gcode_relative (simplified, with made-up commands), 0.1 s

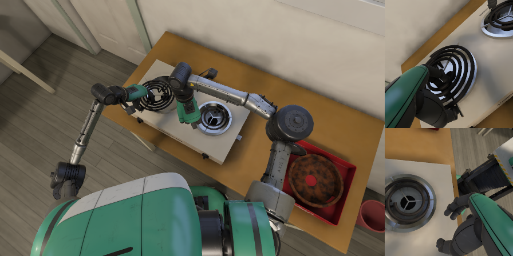R 451 -77 180, 34 14 -93, -88 -29 -37, 46, tips 15 16 124, 24 77 126, 6 77 125, -10 40 66, -21 39 59. L 523 119 130, -7 -2 -100, -75 66 4, 29, tips 14 -25 123, 25 -74 124, 7 -65 124, -10 -43 56, -22 -42 51. Base. Camera 129 -112 888, 35 4 -94, -3 -100 -6

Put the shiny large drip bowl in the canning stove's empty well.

T1 G91 G1 X0.0 Y0.0 Z0.0 A0.0 B0.0 C0.0 S45.7
T2 G91 G1 X-0.2 Y-0.3 Z-8.9 A0.0 B0.0 C0.0 S13.9
